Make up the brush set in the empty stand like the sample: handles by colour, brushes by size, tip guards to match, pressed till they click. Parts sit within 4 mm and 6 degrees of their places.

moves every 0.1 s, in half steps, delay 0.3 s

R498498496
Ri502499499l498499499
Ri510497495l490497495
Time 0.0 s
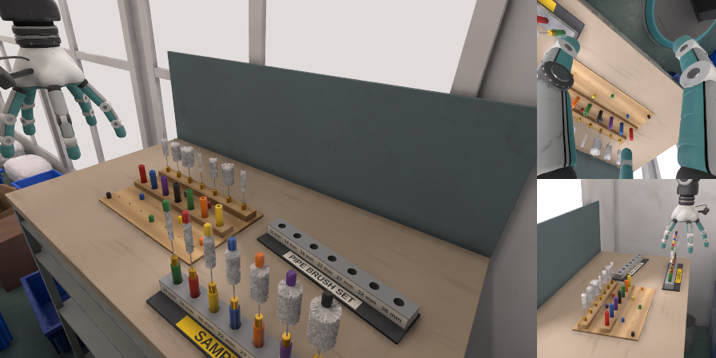C528 R411554387500600500443500582158t500410647i585472647m553573647r447573647l415472647e335435349

Ri519494489l481494489
Ri518494489l482494489
Ri516495489l484495489
Ri512496491l488496491
hold
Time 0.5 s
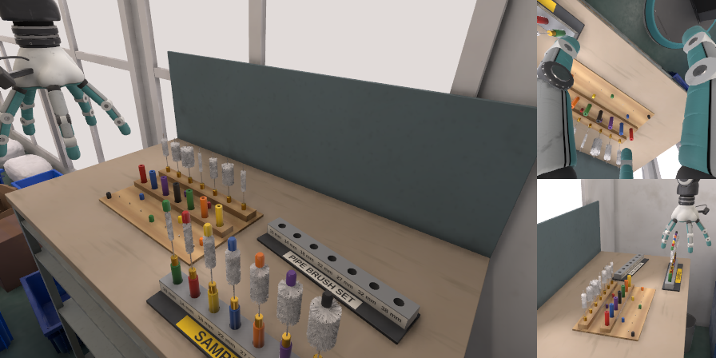C528 R411554387500600500443500582158t500410647i598468640m553573647r447573647l402468640e335435349

hold
R498498501
R492498511t500504500m498497500r502497500
R483496521502502499500t500507500m496494500r504494500
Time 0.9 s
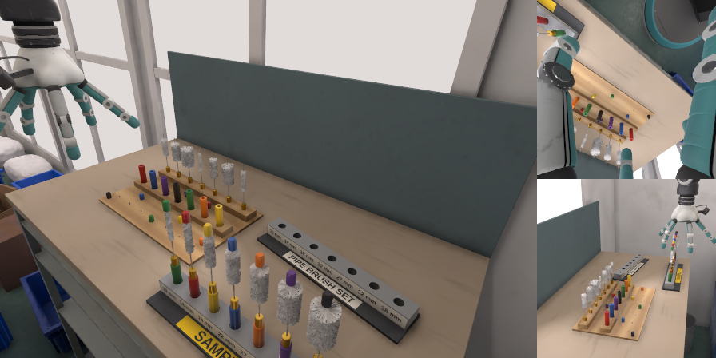C528 R411554387500600500443500582158t500410647i612463629m553573647r447573647l388463629e335435349

R469494543501504497500t500510500m494492500r506492500
R456492567503506496500t500510500m494492500r506492500
R448492582503508496500t500509500m494492500r506492500
R445492585503508496500t500507500m494491500r506491500
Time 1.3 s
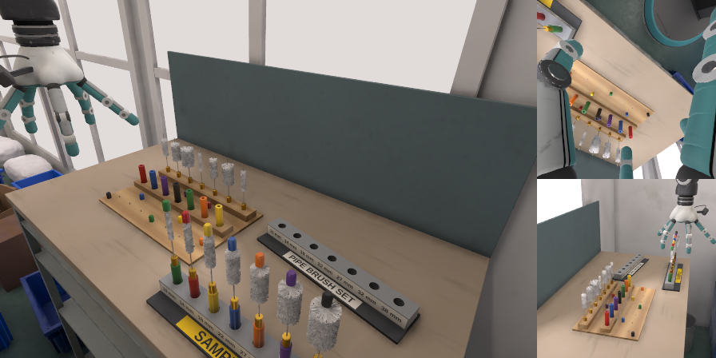C528 R409554391500600500444500583153t500416647i613463629m550568647r450568647l387463629e334435350

R444492588503508496500t500505500m494491500r506491500
R444490588504508498500t500505500m494491500r506491500
R444492588504508498500t500506500m494491500r506491500
R443492586503508496500t500507500m493491500r507491500
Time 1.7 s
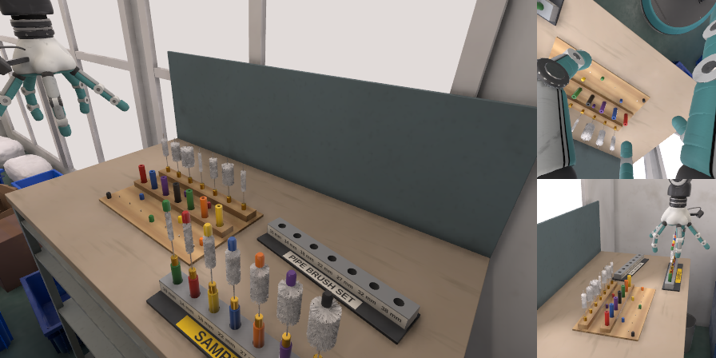C528 R398552409503600501449501586128t500427647i613463629m542558647r458558647l387463629e330435353

R443492586503508496500t500508500m493491500r507491500
R443492586504508498500t500508500m493491500r507491500
R446492587505508497500t500508500m493491500r507491500
R446494587505508496500t500508500m493491500r507491500
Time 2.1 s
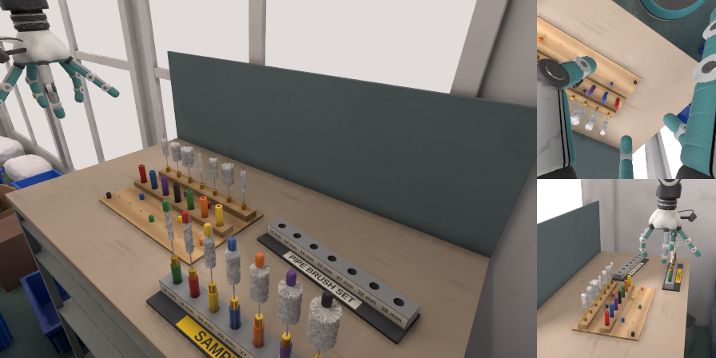C528 R386551429506600502455501589106t500434647i613463629m534547647r466547647l387463629e328435359

R444496588503508496500t500509500m493490500r507490500
R443498586503508496500t500510500m493490500r507490500
R447502580503508496500t500510500m493490500r507490500
R453506570504506498500t500511499m493490499r507490499
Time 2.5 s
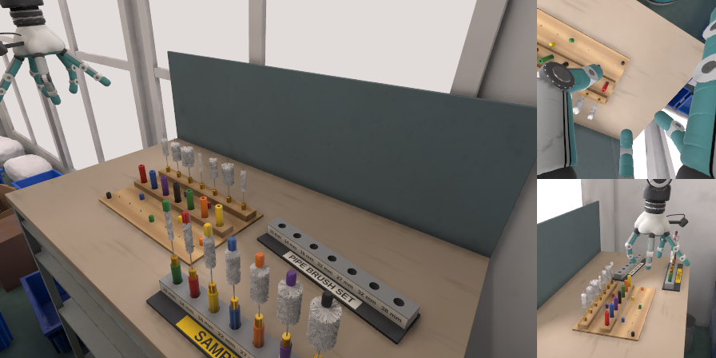C528 R374550449509600503460501592081t500445647i613463629m526536647r474536647l387463629e326438367

R470510549t500511499m493490499r507490499
R483512526t500511500m496495500r504495500
R493508508t500511500m497496500r503496500
Rt500511500m497496500r503496500
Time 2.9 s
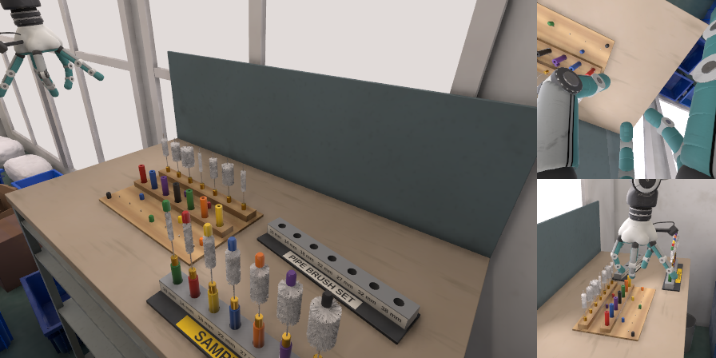C528 R363551467512599504465500594053t500458647i613463629m518525647r482525647l387463629e324442378

Rt500511500
Rt500504498m497496498r503496498
Rt500516492i497501502m490486492r510486492l503501502
Rt500502500i500501500m500500501r500501500l500501500
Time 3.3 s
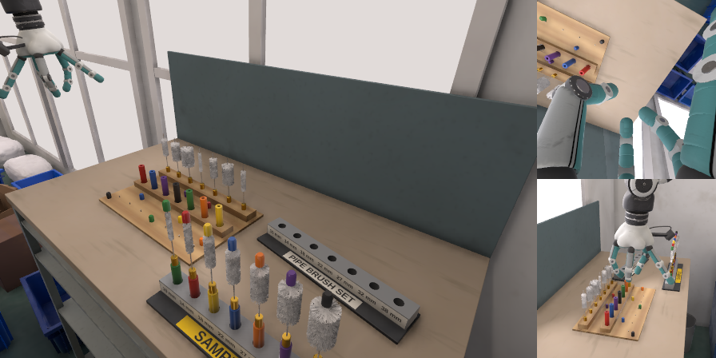C528 R362553469511599504465500594035t500471647i613463629m514519647r486519647l387463629e324444381

R500496496t500503499i499500500m498498499r502498499l501500500
R499496494t500512494i496501503m494491494r506491494l504501503
R499496494t500497503i501499499m503504502r497504503l499499499
Rt500500501i501500500m501500500r500500501l499500500
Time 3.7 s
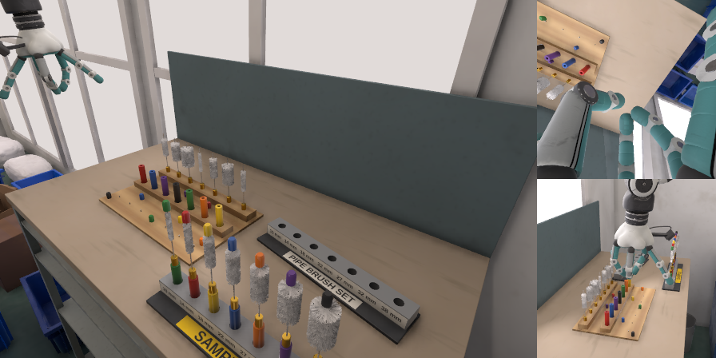C528 R362553469511599505465500594017t500481644i611464630m509513644r491513644l389464630e324444381

Rt500490506i503499498m506509505r494509505l497499498
Ri501500499l499500499
Rt500496502 B502498500
B506492500
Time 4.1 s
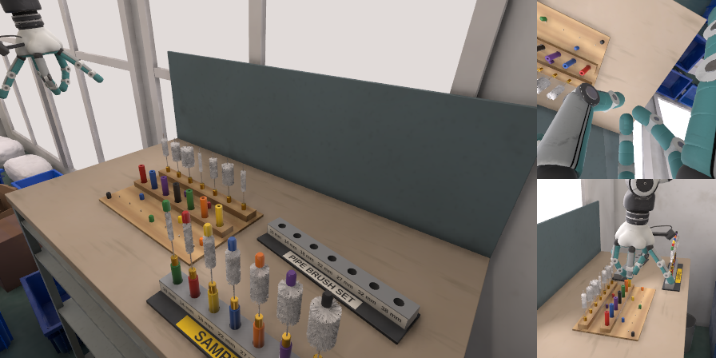C528 R362553469511599505465500594017t500482644i612463630m510512644r491513645l388464630e324444380

Ri503499497l497499497 B513483500
R505498496500502500500m500501500 B520474500
R506498495l496499496 B526466500
Rl497499497 B531460500
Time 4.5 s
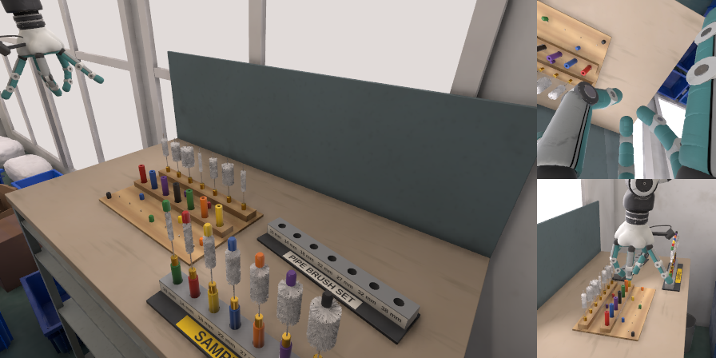C528 R364553468512599504465500594028t500478647i609464632m513517647r487517647l391464632e326444380

B536455500
Rl497499497 B539451500
B540449500
B540448500
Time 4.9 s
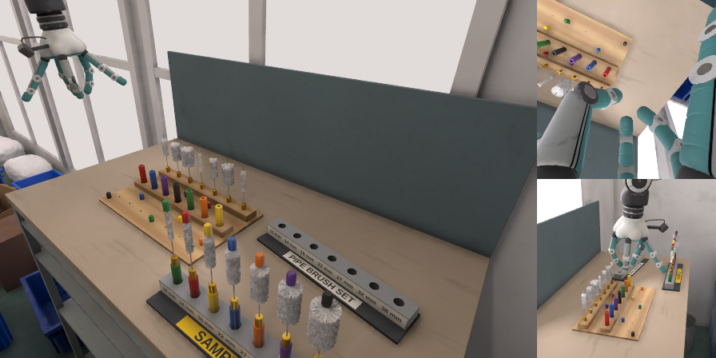C528 R383552462512599504466500594028t500478647i612464630m513518647r487517647l389464631e342443374

B540449500
B538451500
B535455500
B531460500
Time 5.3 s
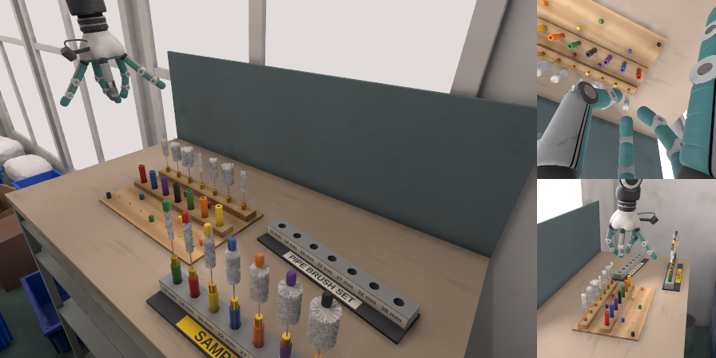C528 R410553454512599504466500594028t500478647i612464630m513518647r487517647l388464630e369444366

B526466500
B520474500
B514482500
B507491500
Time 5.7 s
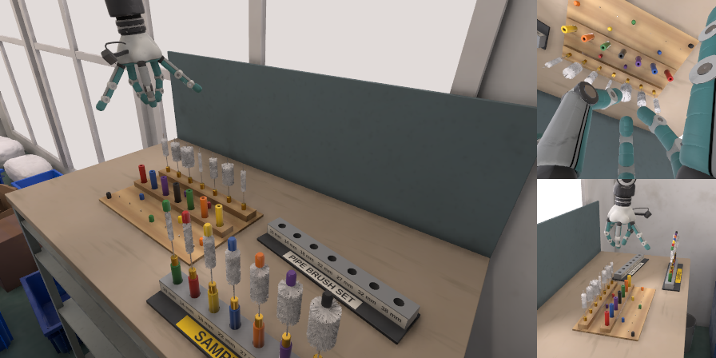C528 R433553446512599504466500594028t500478647i612464630m513518647r487517647l388464630e393444359

hold
hold
R497512499 B500500500
R503530496
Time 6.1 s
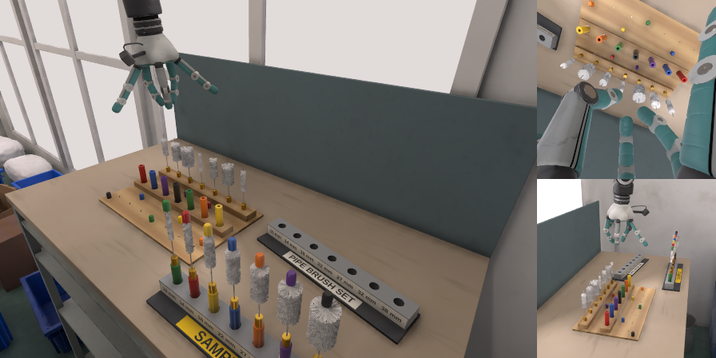C528 R442553444511599504466500594028t500478647i612464630m513518647r487517647l388464630e403444355

R505558496
R501582497
R496598500
R495604503
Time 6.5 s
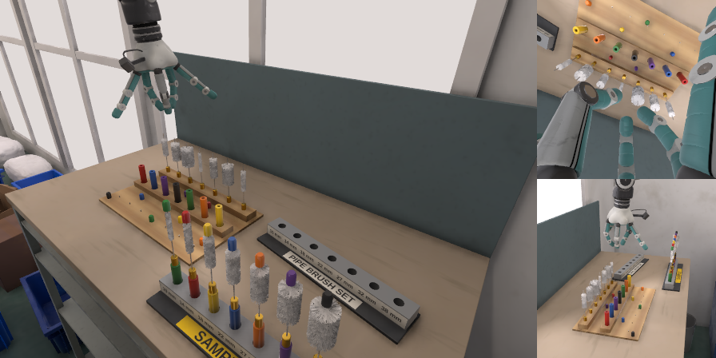C528 R441557444512599504466500594028t500478647i612464630m513518647r487517647l388464630e404445357

R496606502502498499500
R497604499
R499598498
R499588498
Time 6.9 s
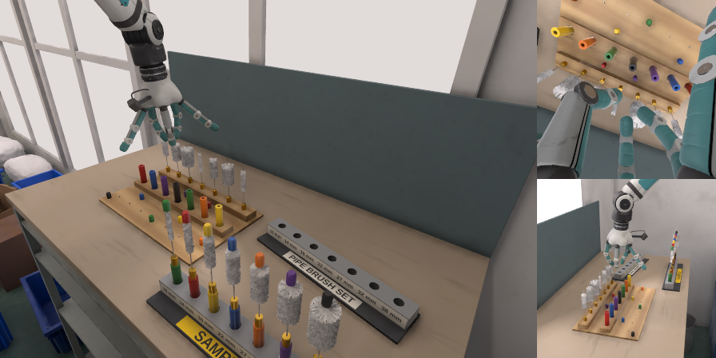C528 R441580445512599504466500594028t500478647i612464630m513518647r487517647l388464630e407452366

R499564498
R498540496
R498516496
hold
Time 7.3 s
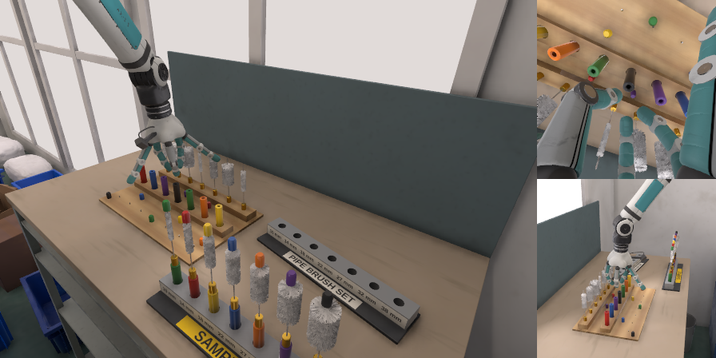C528 R440601445512599504465500594028t500478647i612464630m513518647r487517647l388464630e410462376

hold
hold
R502512495500498500500
R503526492t500502500i501500499m499498500r501499500l499500499
R501532493t500505500m497496500r503496500
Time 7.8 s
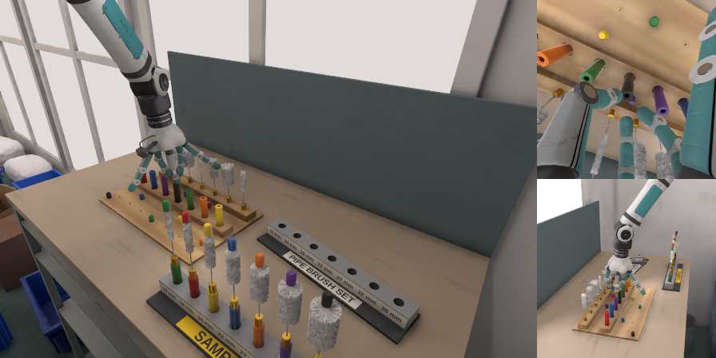C528 R440604445512599505465500594028t500478647i612464630m513518647r487517647l388464630e411466378

R500530496t500505500m497496500
R499518498500500500500t500505500i502499498m497496500r503496500l498499498
Rt500505500m497496500r503496500
Rt500505500m497496500r503496500
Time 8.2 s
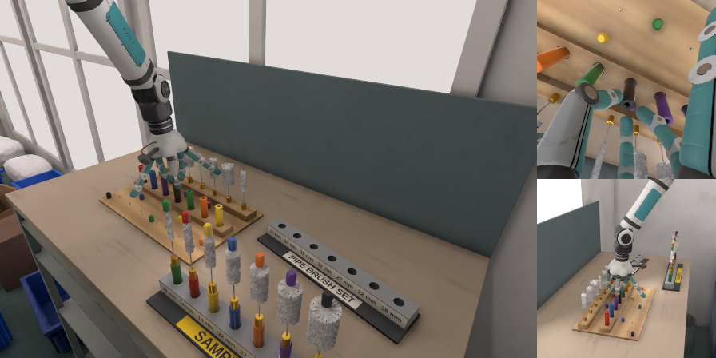C528 R441609444512599504464500593025t500480647i611464631m512516647r488517647l389464631e412468380

Rt500500499m500499500r504495500
R500496496m500499499r504495500
R500484496t500499499r504495499
R501466497t500508497m495494497r502497497
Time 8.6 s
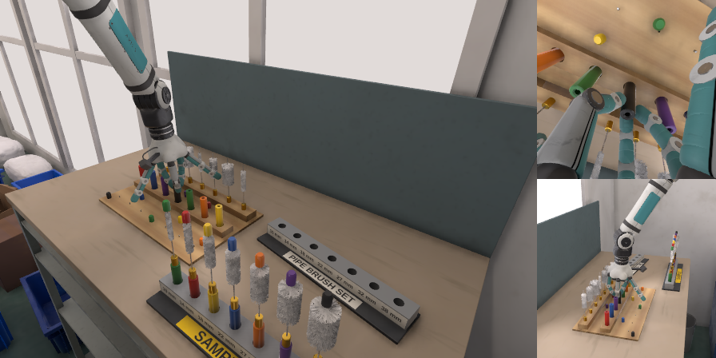C528 R441612445512599504464500593015t500485647i612464630m509514648r491512647l388464630e412470381

R499438498t500513495i497501503m493491495r503495495l503501503
R504418494t500512495i493502506m494492496l507502506
R526414479t500511494i492503507m495490494r504493495l508503507
R552424460i493502506l507502506
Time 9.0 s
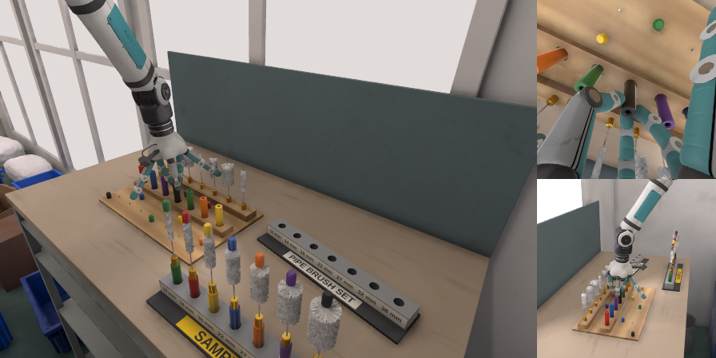C528 R441608444512599504464500593012t500484647i612464630m509512647r494508647l388464630e412468379

R574448445498500501500i494502504m495489493r504492495l506502504
R585470440t500511493i496501503
R589486436t500512493i496501503m495488493l503501502
R591490435i495502503
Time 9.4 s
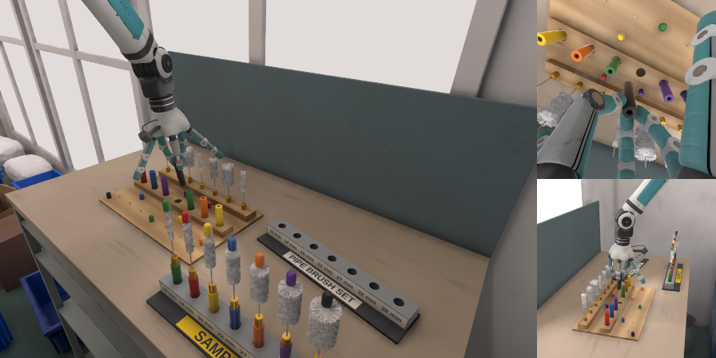C528 R446591440512599505464500593011t500486647i605466637m508512647r494509646l395466636e412457370

R589496436500500500500i499501501
R588500434t500513493i500501500
R590504433i499500501m495487493r504492495
R591504435i499500500
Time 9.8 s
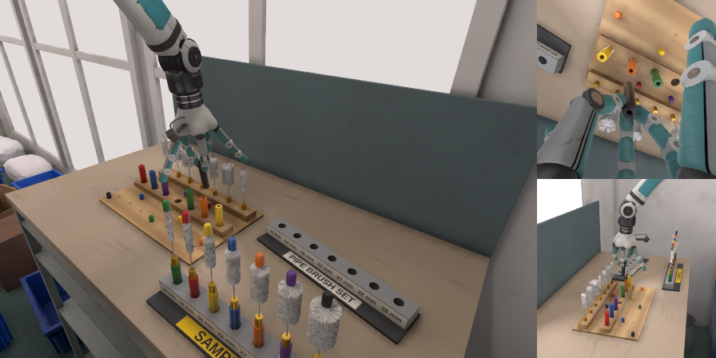C528 R466587427511599504464500593010t500486646i599468641m508512647r494508646l403469642e420454362

R589504436
R589504436t500515492m494486492r504491495
R589504436i497501502
R591504435500500500500i495501503
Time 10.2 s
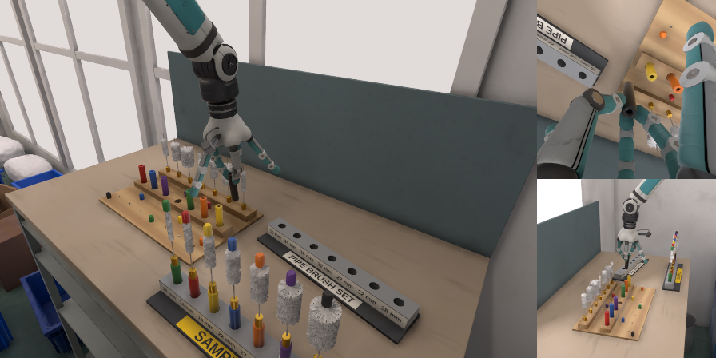C528 R486588413511599504464500593010t500486647i598468641m509512647r494508646l403469642e429455356

R590502433
R588504434i498500501
R589504436
R589504436
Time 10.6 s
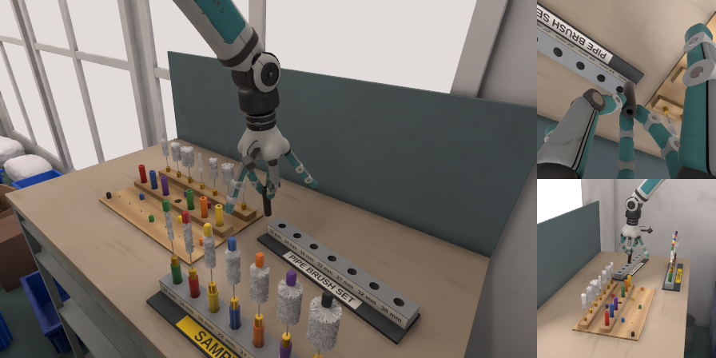C528 R506589400510599504464500593010t500486647i596469643m509512647r494508646l403469642e439458351

R589504436
R588504434498500501500
R589504436
R589506436
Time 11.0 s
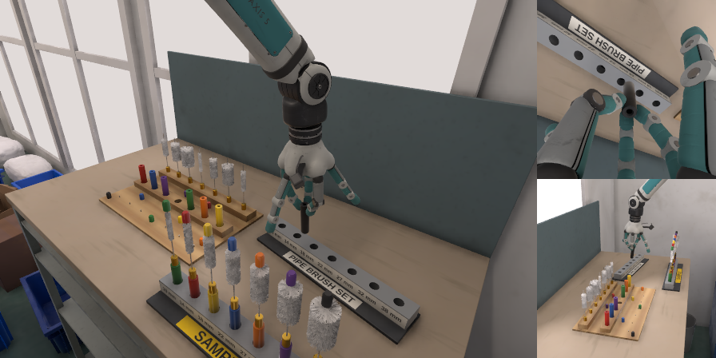C528 R525591386510599504464500593010t500486647i593469644m509512647r494508646l403469642e449464345

R589508436
R587510437
R583514441i500501500m494485491r503492495
R573518448
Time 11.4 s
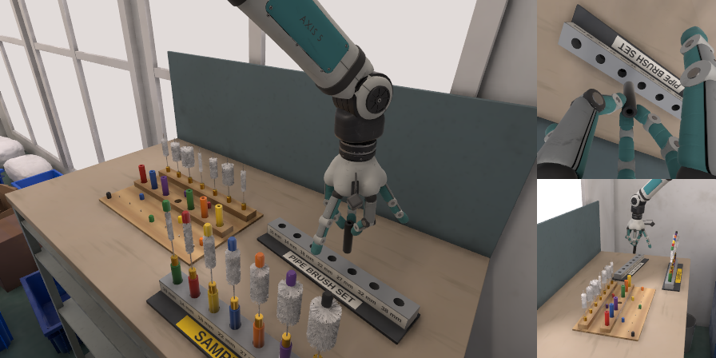C528 R545592372509600504464500593010t500486647i593469644m509512647r494508646l403469642e459474339

R549520464
R527518478t500515491i499500500m493485491r503493496
R509510491m491485490r504497497
Ri498500501r504498498
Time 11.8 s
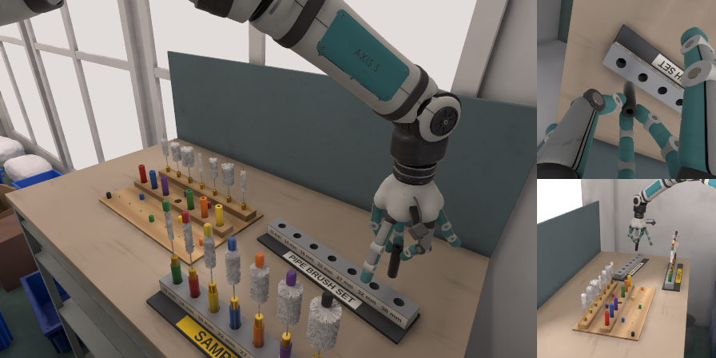C528 R564596359509600504464500593010t500486647i593470644m510511647r494507646l403469642e469489333

Ri497501501
hold
hold
Rm490484489r505498498
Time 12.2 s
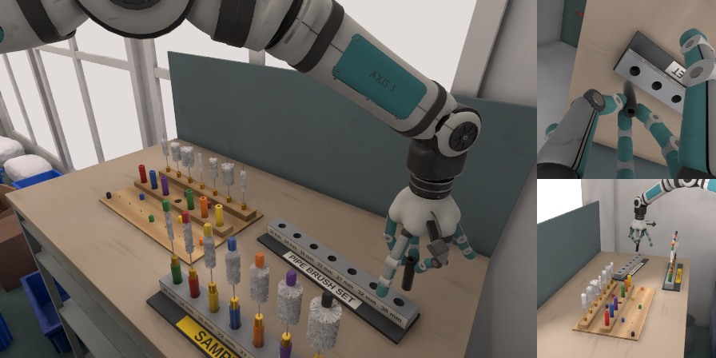C528 R567599357509600504464500593009t500487646i592470644m511511647r494505645l403469642e471495331

R498496501
R496496502
hold
Rt501514492m489484489r505499498
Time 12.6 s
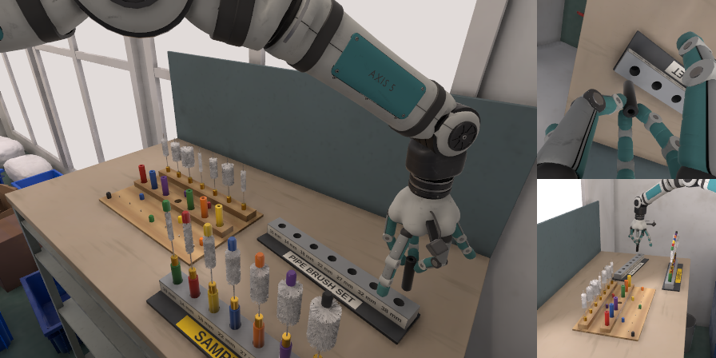C528 R567599357509599504464500593009t500487646i589471645m511511647r494506645l403469642e471495331

hold
hold
R496494497499500503500
R497490495497502508500
